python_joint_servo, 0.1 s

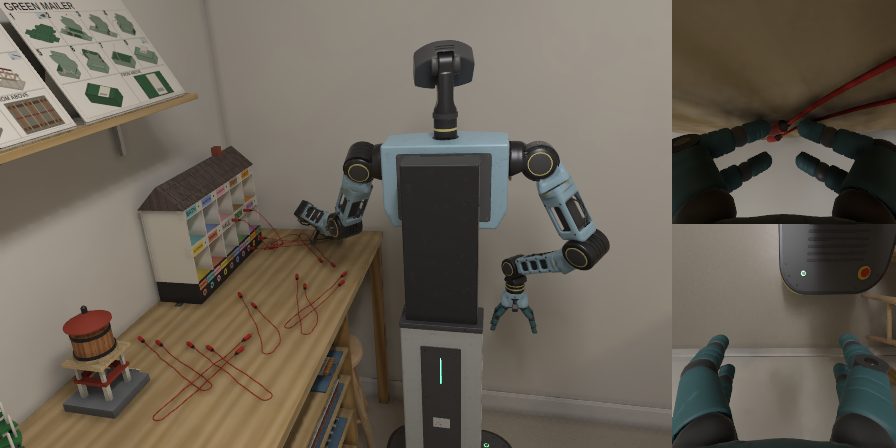R joints -6 33 -45 91 20 -64 -48, 265 -200 658, 0 0 -100, 0 100 0, 112, tips 19 -66 131, 19 66 131, -19 66 131, -19 -66 131. L joints 20 17 42 62 43 -77 -171, 533 468 852, 62 -35 -70, 49 87 0, 22, tips 19 19 109, 19 -19 109, -19 -19 109, -19 19 109. Torso joints 792. Base. Camera -1376 -122 1681, 89 28 -36, 27 -96 -8
right.servo_j([-0.108, 0.568, -0.781, 1.581, 0.345, -1.111, -0.838])
right.gripper.move(0.112)
right.move_thumb(0.019, -0.066, 0.131)
right.move_index(0.019, 0.066, 0.131)
right.move_middle(-0.019, 0.066, 0.131)
right.move_ring(-0.019, -0.066, 0.131)
left.servo_j([0.352, 0.293, 0.735, 1.077, 0.756, -1.343, -2.976])
left.gripper.move(0.022)
left.move_thumb(0.019, 0.019, 0.109)
left.move_index(0.019, -0.019, 0.109)
left.move_middle(-0.019, -0.019, 0.109)
left.move_ring(-0.019, 0.019, 0.109)
torso.move(0.792)
base.move(0.000, 0.000, 0.000)

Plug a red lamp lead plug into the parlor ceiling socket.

right.servo_j([-0.107, 0.568, -0.781, 1.581, 0.346, -1.113, -0.838])
left.servo_j([0.354, 0.293, 0.735, 1.072, 0.757, -1.341, -2.978])
left.gripper.move(0.013)
left.move_thumb(0.019, 0.014, 0.109)
left.move_index(0.019, -0.014, 0.109)
left.move_middle(-0.019, -0.014, 0.109)
left.move_ring(-0.019, 0.014, 0.109)
